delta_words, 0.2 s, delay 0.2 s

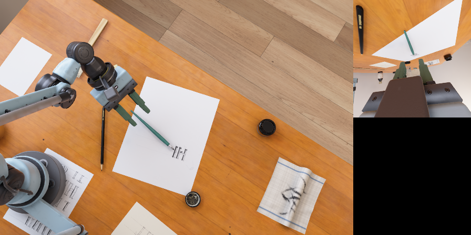R -93 867 183, 53 69 -50, 70 -2 71, 36. Camera 1698, 1 98 20, 100 -1 0

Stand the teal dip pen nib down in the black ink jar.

R down 2 near 1 tipnear 1 ccw 2 tipleft 1
